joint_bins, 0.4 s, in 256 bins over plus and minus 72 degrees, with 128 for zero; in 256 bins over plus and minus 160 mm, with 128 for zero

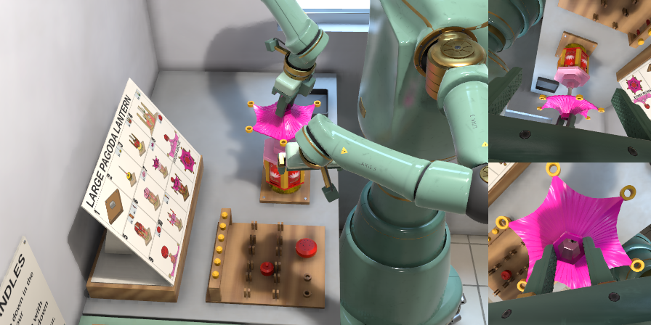R joints 98 0 -98 108 -136 115 106, 342 32 269, 21 -16 -96, -60 -80 0, 33. L joints 88 87 -89 130 135 -79 -33, 317 268 297, -1 -53 -85, 100 -4 1, 110. Torso joints 421. Base. Camera 474 1182 1220, -2 -72 -70, -100 7 -5

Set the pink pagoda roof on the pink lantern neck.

124 127 125 128 125 126 131 0 128 128 128 128 128 128 128 254 128 128 128 128
